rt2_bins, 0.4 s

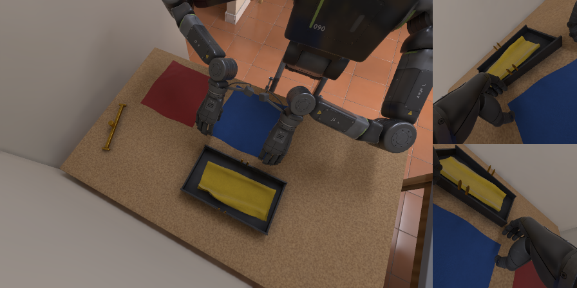R 436 -246 60, -1 0 -100, 100 -3 -1, 52, tips 15 13 124, 21 80 125, 4 81 125, -13 81 122, -28 83 109. L 443 -26 61, 1 0 -100, -100 4 -1, 51, tips 15 -14 124, 21 -80 125, 4 -80 125, -13 -80 122, -28 -83 109. Base. Camera 730 -65 759, -31 -19 -93, -45 89 -3

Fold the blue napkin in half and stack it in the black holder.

0 127 129 103 128 128 130 116 128 128 128 128 128 128 128 128 128 128 128 128 128 128 128 125 129 103 128 128 130 118 128 128 128 128 128 128 128 128 128 128 128 128 128 128 128 128 128 128
